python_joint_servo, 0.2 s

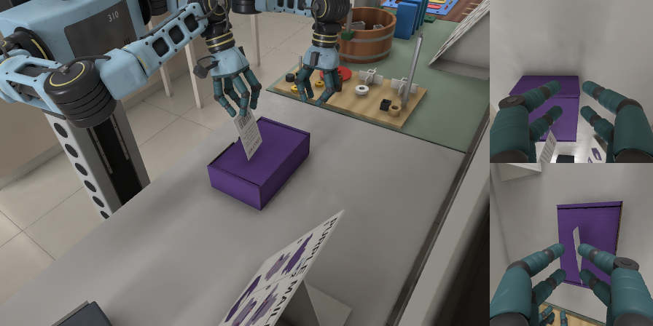R joints 92 9 -80 89 71 -104 -98, 502 11 1020, 34 -12 -93, -93 9 -35, 15, tips 19 -15 131, 19 16 131, -19 18 131, -19 -15 131. L joints 82 34 -72 61 -89 93 21, 595 213 950, -2 -24 -97, 100 -9 0, 24, tips 19 20 131, 19 -20 131, -19 -20 131, -19 20 131. Torso joints 663. Base. Camera 898 -567 1486, -43 60 -67, 86 51 -8
right.servo_j([1.614, 0.162, -1.388, 1.556, 1.232, -1.810, -1.705])
right.gripper.move(0.015)
right.move_thumb(0.019, -0.015, 0.131)
right.move_index(0.019, 0.016, 0.131)
right.move_middle(-0.019, 0.018, 0.131)
right.move_ring(-0.019, -0.015, 0.131)
left.servo_j([1.436, 0.598, -1.261, 1.067, -1.552, 1.628, 0.365])
left.gripper.move(0.024)
left.move_thumb(0.019, 0.020, 0.131)
left.move_index(0.019, -0.020, 0.131)
left.move_middle(-0.019, -0.020, 0.131)
left.move_ring(-0.019, 0.020, 0.131)
torso.move(0.663)
base.move(0.000, 0.000, 0.000)

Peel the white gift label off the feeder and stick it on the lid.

right.servo_j([1.641, 0.030, -1.423, 1.380, 1.202, -1.813, -1.741])
right.move_index(0.019, 0.015, 0.131)
right.move_ring(-0.019, -0.015, 0.130)
left.move_middle(-0.019, -0.019, 0.131)
left.move_ring(-0.019, 0.021, 0.132)
base.move(0.000, 0.000, 0.001)
